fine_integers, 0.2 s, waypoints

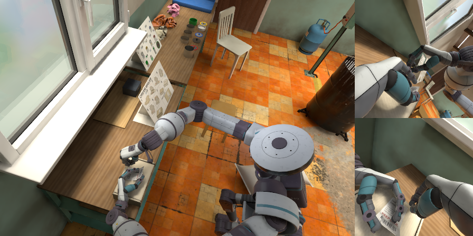R 822 75 142, 0 -1 -100, 96 27 0, 0, tips 20 50 153, 30 64 154, 6 63 154. L 751 116 126, -50 -86 -5, -86 50 -5, 25, tips 22 -35 153, 30 -81 155, 6 -80 155. Base. Camera 539 637 1328, 8 -64 -77, -95 -28 13
82223,7538,14223,18913,24975,-78,0,2027,5045,15253,3038,6448,15431,631,6340,15397,75108,11550,12566,8060,-14787,8343,2490,2160,-3522,15319,2978,-8062,15474,591,-8043,15459,0,0,0

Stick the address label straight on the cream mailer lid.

82330,7141,14223,18913,24976,-77,46,2112,5134,15196,2997,6159,15358,635,6297,15374,75230,11507,12312,7692,-15258,7958,2468,2060,-3522,15319,3029,-8084,15496,594,-8078,15473,-1,-1,0
